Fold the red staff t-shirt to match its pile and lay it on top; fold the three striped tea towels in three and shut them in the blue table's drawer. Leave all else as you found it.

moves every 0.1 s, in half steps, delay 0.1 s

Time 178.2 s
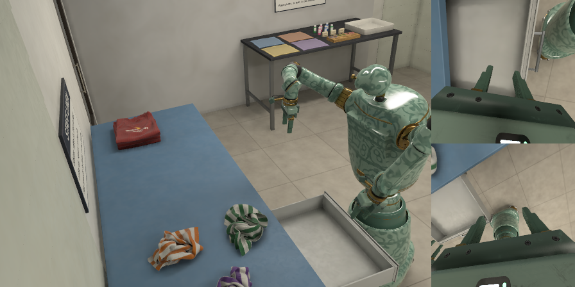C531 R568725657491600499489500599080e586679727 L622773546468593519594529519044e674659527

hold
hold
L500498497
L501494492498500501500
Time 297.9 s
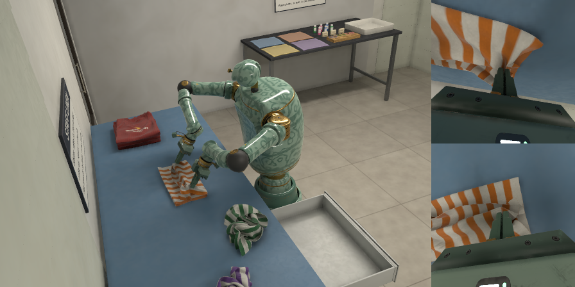C531 R422781684446582481466499594002e439703757 L445781627447582480536500407002e505713577

hold
hold
hold
hold
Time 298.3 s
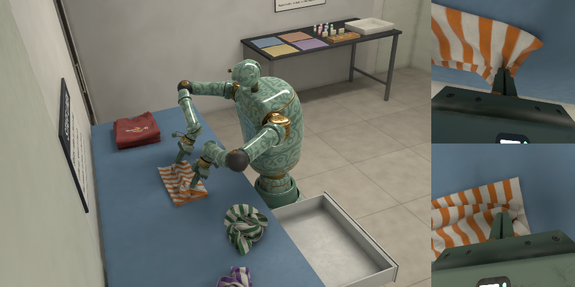C531 R422781684446582481466499594002e439703757 L445781627447582480536500407002e505713577

hold
hold
hold
hold
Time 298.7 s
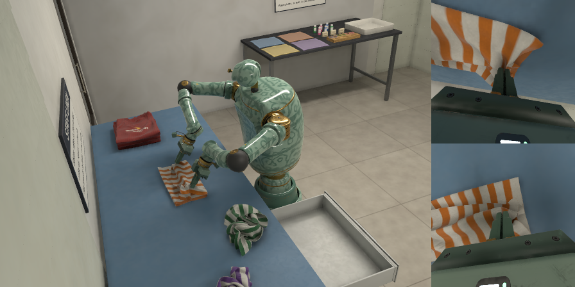C531 R422781684446582481466499594002e439703757 L445781627447582480536500407002e505713577

hold
hold
hold
hold
hold
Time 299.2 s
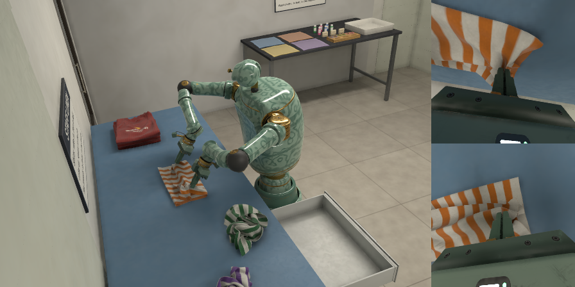C531 R422781684446582481466499594002e439703757 L445781627447582480536500407002e505713577

hold
R494510500504500489500 L495510497504500489500
R490520498507502478500 L490520495507500478500
R486524496509502471500 L488524495510500472500
